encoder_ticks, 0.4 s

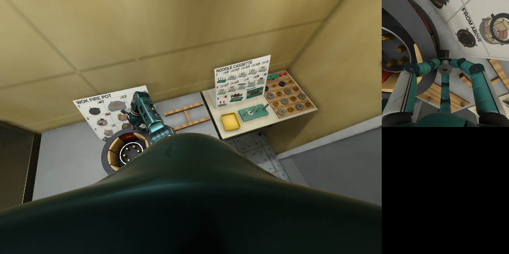R joints -30 32 57 40 -93 85, 450 289 134, 0 -1 -100, 58 -82 0, 25, tips 0 -22 154, 17 10 154, -18 10 154. Torso joints 839. Base. Camera 89 -1 911, 41 -1 -91, -2 -100 0
1712,2415,2696,2498,986,3019,25,0,-22,154,17,10,154,-18,10,154,839,0,0,2048

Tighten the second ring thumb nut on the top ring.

1676,2272,2936,2332,1292,3635,7,0,8,134,-19,-11,123,18,-11,125,839,0,0,2048
